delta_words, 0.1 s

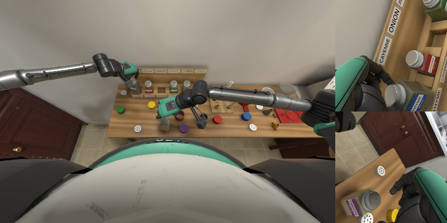R -6 490 221, -7 97 24, -96 0 -28, 33, tips 15 14 124, 15 80 125, 6 44 74, -10 40 66, -21 39 60. L -195 480 431, -21 96 16, -61 0 -79, 20, tips 15 -22 124, 16 -70 126, 7 -45 64, -10 -43 57, -22 -42 52. Base. Head 0 63. Camera 1433, 0 90 44, 100 0 0

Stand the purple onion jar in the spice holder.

R left 7 near 14 ccw 2 close 1t500500500i500500500m500500500r500500500l500500501 L left 1 down 3 away 15 ccw 8 close 15t503473492i503526491m500500501r500500500l500500500 B500500500
